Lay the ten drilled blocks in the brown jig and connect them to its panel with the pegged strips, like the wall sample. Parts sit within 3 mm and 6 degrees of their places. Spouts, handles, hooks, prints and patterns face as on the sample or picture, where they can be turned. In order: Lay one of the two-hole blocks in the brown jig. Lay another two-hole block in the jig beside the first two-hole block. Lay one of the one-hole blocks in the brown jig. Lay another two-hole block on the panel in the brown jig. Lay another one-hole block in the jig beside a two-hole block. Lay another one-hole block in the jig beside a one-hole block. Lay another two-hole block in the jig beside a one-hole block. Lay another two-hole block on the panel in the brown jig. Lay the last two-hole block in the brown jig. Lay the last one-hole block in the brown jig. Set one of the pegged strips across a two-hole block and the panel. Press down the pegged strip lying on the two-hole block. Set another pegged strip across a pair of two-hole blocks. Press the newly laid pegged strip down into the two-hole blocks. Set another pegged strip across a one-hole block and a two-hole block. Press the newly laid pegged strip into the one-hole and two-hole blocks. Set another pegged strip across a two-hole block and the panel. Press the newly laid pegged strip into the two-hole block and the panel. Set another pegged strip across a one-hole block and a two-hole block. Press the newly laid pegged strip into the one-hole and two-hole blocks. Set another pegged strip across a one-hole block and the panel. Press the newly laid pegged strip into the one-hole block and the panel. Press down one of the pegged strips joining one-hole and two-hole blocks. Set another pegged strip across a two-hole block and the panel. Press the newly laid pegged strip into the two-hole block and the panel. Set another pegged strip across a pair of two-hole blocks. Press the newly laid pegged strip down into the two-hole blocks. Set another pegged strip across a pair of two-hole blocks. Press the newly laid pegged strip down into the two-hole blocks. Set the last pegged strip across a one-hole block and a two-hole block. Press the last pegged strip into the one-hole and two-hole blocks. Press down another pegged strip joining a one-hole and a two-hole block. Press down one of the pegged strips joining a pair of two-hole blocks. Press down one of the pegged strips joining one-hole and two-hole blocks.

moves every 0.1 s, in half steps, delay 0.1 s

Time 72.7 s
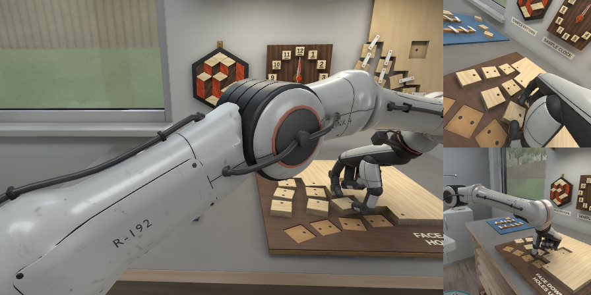C519 R578589402482598496477499597025t524535655i523599657m509564589r486561579l469559572e512519323

Rt500505499i501495499
Rt500499500i500499500
Ri500501500
Rt500498500i500502500
Rt500498500i500503500
R497498498i500501500m500498507r500499502l500499502
Rm500497510r500497509l501497508
R498498499m500497511r500498507l501498505
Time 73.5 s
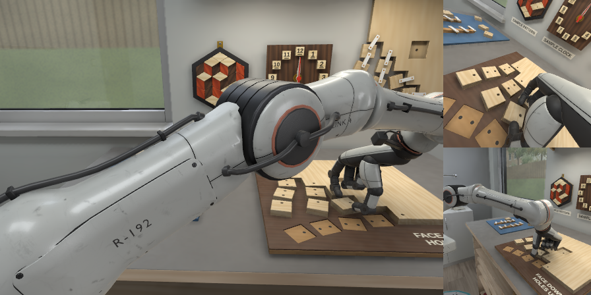C519 R578590402482598496477500597027t524533655i523601657m509562592r486560581l469559573e512518323

R496490502500502500500t500499500m500500509l501498508
R489472504500504500500m500501506r500498505l501499506
R471464518500510500500m500501504
R447468535500518500500r500498504
R425478550500524500500r500500503l500500501
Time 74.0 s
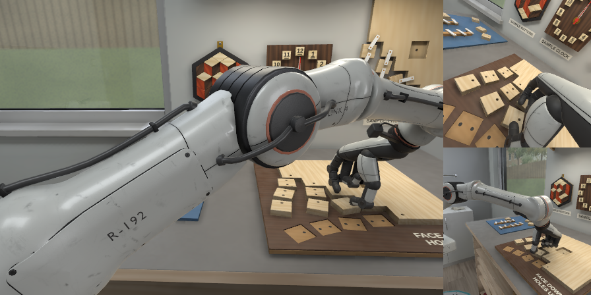C519 R574585405482598497482499598028t524532655i523601657m509561604r486556591l470556584e507509323

R412486558500528497500m500500501
R406494561500528497500r500501502
R405496563501528498500
R405496563501530498500
R405496563500530497500
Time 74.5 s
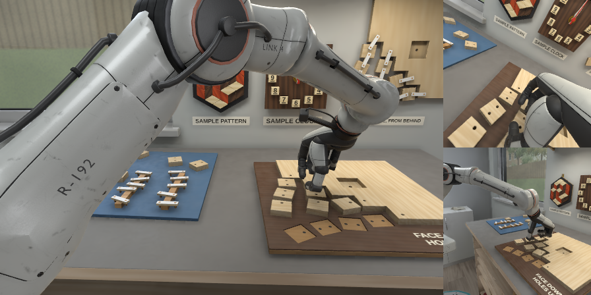C519 R551583421482598501508500600028t524532655i523601657m509561605r486557594l470556584e487489324

R408496563500528497500
R407498564501528498500
R405498563502530497500
R405496563502530497500
R406494561501528498500
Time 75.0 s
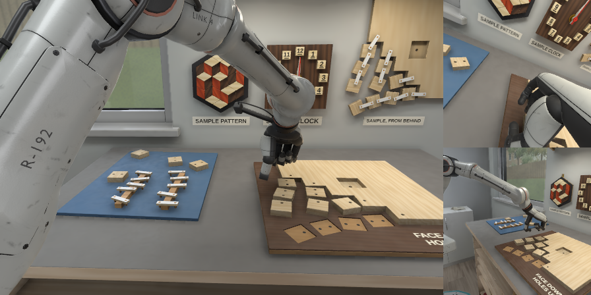C519 R526583438484599505536501593028t524532655i523601657m509561605r486557594l470556585e471481326

R416496556501524498500
R421496552501524498500
R426498549501524498500
R426498549501522498500
R427498547500522500500
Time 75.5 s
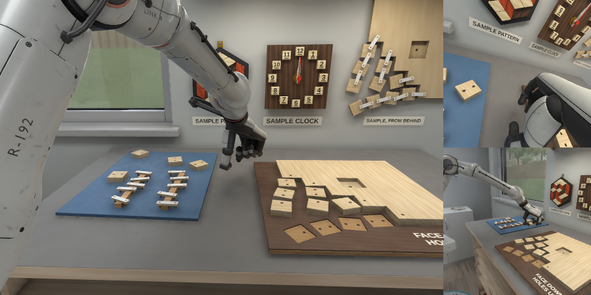C519 R506583452486599509555500584028t524532655i523601657m509561605r486557594l470556585e462480329

R423498549500524500500
R420498554501526498500
R420502554501526498500
R426508549501524498500
R440516537501520498500
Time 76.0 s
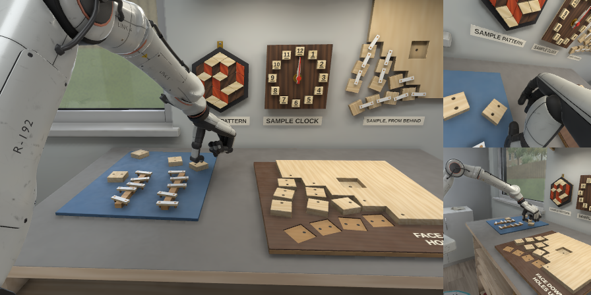C519 R484583468489599512574500567028t524532655i523601657m509561605r486557594l470556585e451486340

R466520521500514500500
R487514507500506500500
R497504500
hold
R500498497
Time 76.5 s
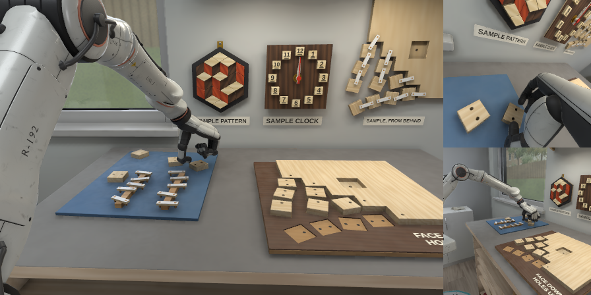C519 R478587473491599512579500561028t524532655i523601657m509561605r486557594l470556585e448489344

hold
hold
hold
R501496496
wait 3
R506504502
R509510505
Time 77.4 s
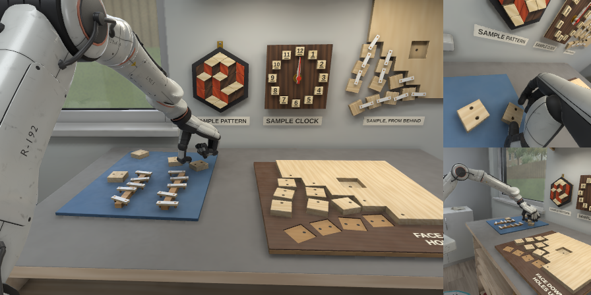C519 R478587472491599513579500561028t524532655i523601657m509561605r486557594l470556585e449489344

R508512503499502502500
R503512500
R500508497
R500506497
hold
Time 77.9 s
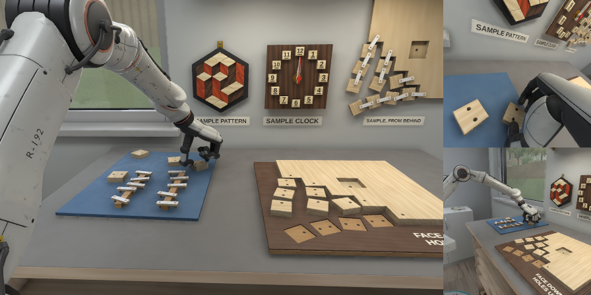C519 R479590473490599512580501560028t524532655i523601657m509561605r486557594l470556585e449490346

hold
hold
Rt500508500i500496500
hold
Ri501495500
Rt500501499i500497499
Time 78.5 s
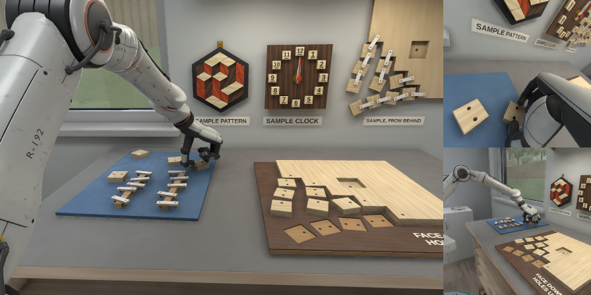C519 R479590473490599512580500560023t524536656i523600658m509561605r486557594l470556585e449490346

Rt500504497i501494497m500500497r500501497l501500498
Rt501507497i502491496m500499495r500500496l501501496
Rt501509497r500500496
Ri501491497m500500495r500500496l501501496
Rm500500495r500500496l501501497
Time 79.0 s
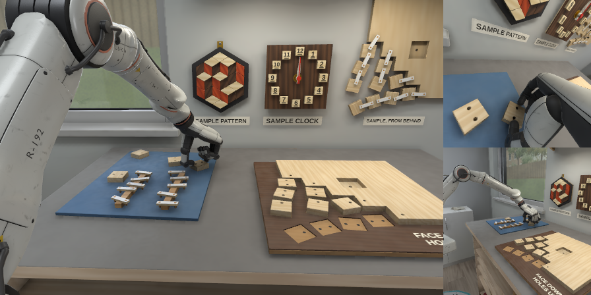C519 R479591473490599512580501560023t524535655i524599657m509561600r486557589l470557580e449490346

Rr499500496l501501497
Rm500500496r499501496l500501497
R500488497m500500496r500501496l500500497
R500470497m500500496r500501496l500501497
R515454487501502498500m500501496r500501496l500501497
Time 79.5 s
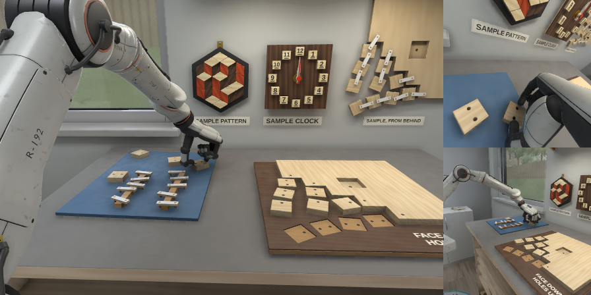C519 R479588473490599512580501560024t524535655i523599657m509561593r486558583l470558575e449490345

R541446466500508500500
R563458448500512500500m500502498r499502498l500501498
R576474438500512500500
R584488431499512502500
R587496431499514502500m500501499r500502499
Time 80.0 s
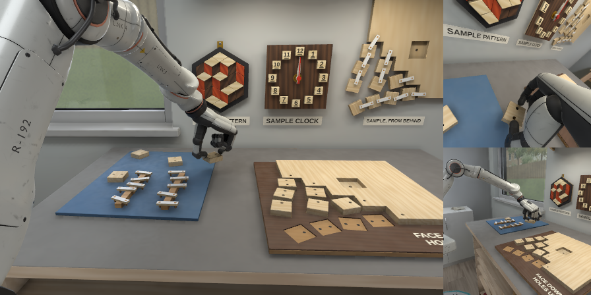C519 R496579460491599513585500552025t524535655i523599657m509563590r486560580l469560572e453482335

R586498433500514500500
R586498433498514499500
R588498429498514499500
R584498431498514499500
R587498428498514499500
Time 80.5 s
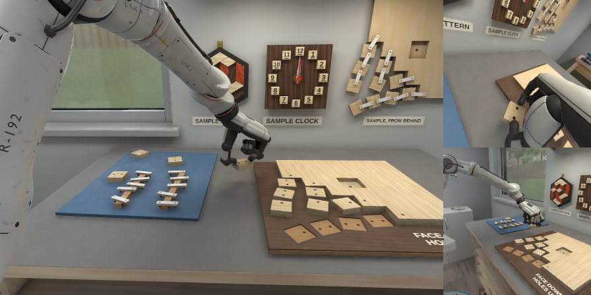C519 R520579442493599514591501541025t524535655i523599657m509564589r486561579l469560572e459478327

R585498430500514500500
R586498433500514500500
R586498433498514499500
R586496433498514499500
R585498430498514499500
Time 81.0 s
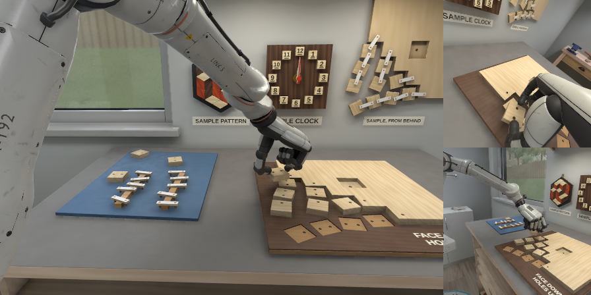C519 R542579426494599515595501530025t524535655i523599657m509564589r486561579l469560572e464477322

R584498431498514499500
R584498431500514497500
R587498431500514497500
R587498431498514499500
R585496434498514499500
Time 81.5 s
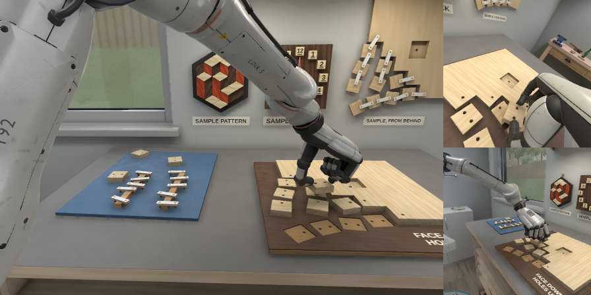C519 R568579406496599516599502517025t524535655i523599657m509564589r486561579l469560572e472477317

R584498431498514499500
R580502433498514499500
R575506440500512497500
R560514453500510497500
R536520470500508497500
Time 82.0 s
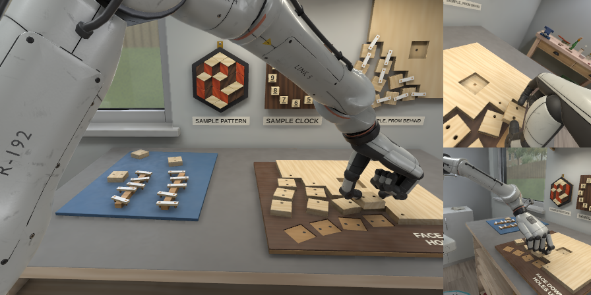C519 R589581390497599516600502506025t524535655i523599657m509564589r486561579l469560572e481481315

R515520487
R504510495
hold
hold
hold
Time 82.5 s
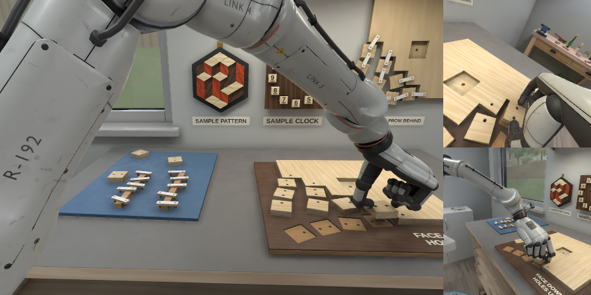C519 R592584388498599516600501504025t524535655i523599657m509564589r486561579l469560572e483482315

hold
R497498500
R496498502
hold
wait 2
R498512499502500501500
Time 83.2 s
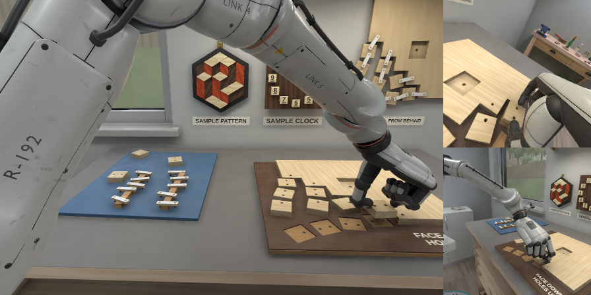C519 R591584388499599515600501504025t524535655i523599657m509564589r486561579l469560572e482482315

R498524499
R497526498502500501500
R498516499
R498508499
R498506499
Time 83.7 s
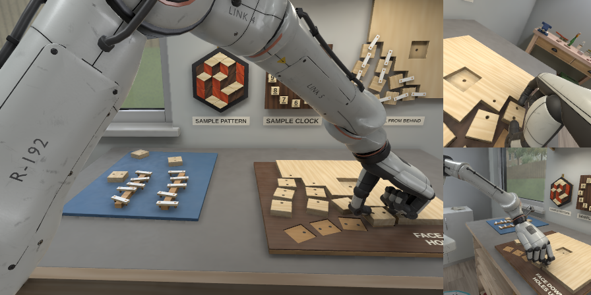C519 R591589388498599516600502504025t524535655i523599657m509564589r486561579l469560572e484483316

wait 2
R498500499
Rt500507498i501493498
Rt500502499i500498499
Rt500499500i500501500
Rt500498500i500502500
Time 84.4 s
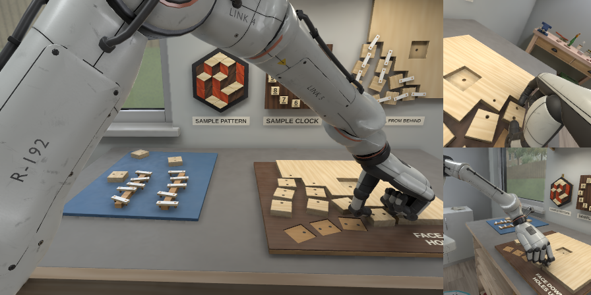C519 R591590388498599516600501504025t524534655i524599657m509564589r486561579l469560572e484483316

Rt500498500i500503500
Rt500498500
hold
hold
R498496499t500499500i499503501
R494482501500498500500i499504502
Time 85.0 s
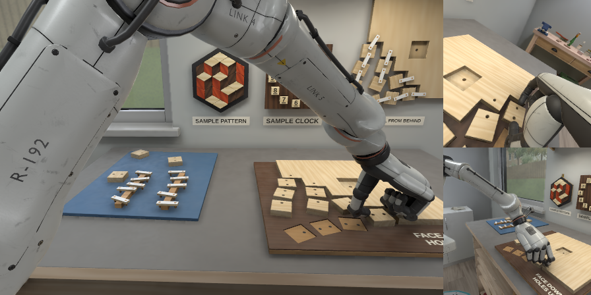C519 R591590388498599516600501504028t524532655i524600656m509564589r486561579l469560572e484483316

R483466505500494500500
R455464515500488500500i500501500m500499505r500499502l500499502
R425474525500482500500i500498499m500498510r500497509l501497507
R407484531500476500500m500497511r500498506l500498505
R400492534502476501500m500499510r500496506l502496505
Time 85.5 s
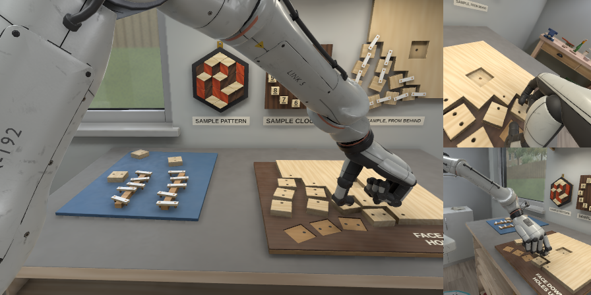C519 R577583393497599516599501517029t524532655i523602657m509561598r486559586l469557578e475477312

R399498535502476501500m500500506r500497505l501498504
R398500537502474501500m500501504l501498504
R396498538499474502500r500500503
R395498537500474503500r500501502l501500502
R398498537502474501500m500500501r500501502l501501502
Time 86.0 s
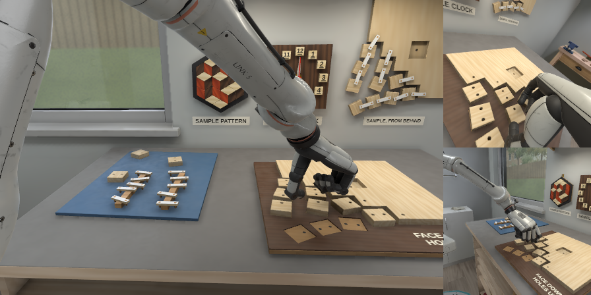C519 R552583402494599515593500537029t524532655i523602657m509562605r486556591l470554582e466472309

R396500535502476501500r500501502
R395500537500474503500l500501502
R396500535500474503500
R395500537500474503500
R395500537500474503500
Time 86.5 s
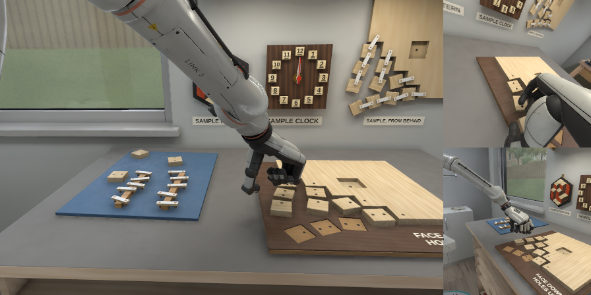C519 R522583412491599513581500559029t524531655i523602657m509562605r486557593l470556585e455469306

R396498538502474501500
R395500537502476501500
R398500537500476503500
R395500537500474503500
R398498537500474503500
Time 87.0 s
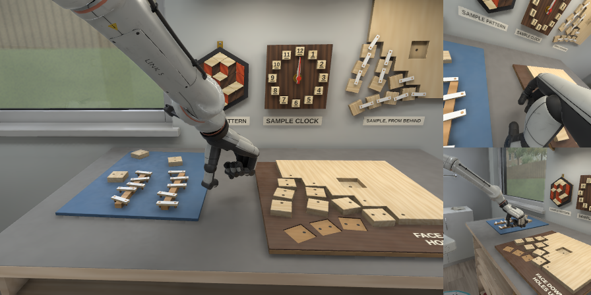C519 R495583422488599510565500576029t524531655i523602657m509562605r486557593l470556585e450468305

R398498537502474501500
R398500537502476501500
R396500535500476503500
R398500537500474503500
R396498538502474501500
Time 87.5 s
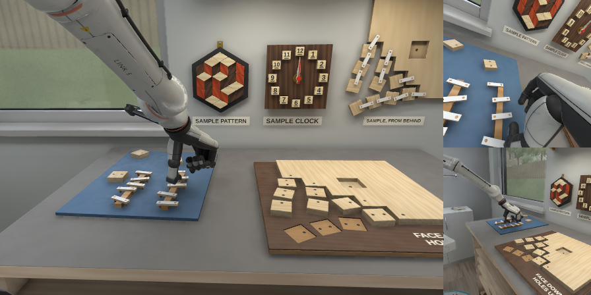C519 R467583431486599507545500589029t524531655i523602657m509562605r486557593l470556585e446468308

R398498537502476501500
R395500537500476503500
R398500537500476503500
R398500537500474503500
R398498537503474502500
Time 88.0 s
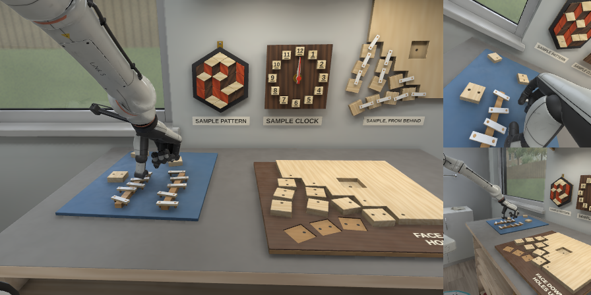C519 R440583441486599503524500597029t524531655i523602657m509562605r486557593l470556585e442471315

R398500537503476502500
R403502533502478501500
R417506529502480501500
R440512522500484503500
R465516513500490503500
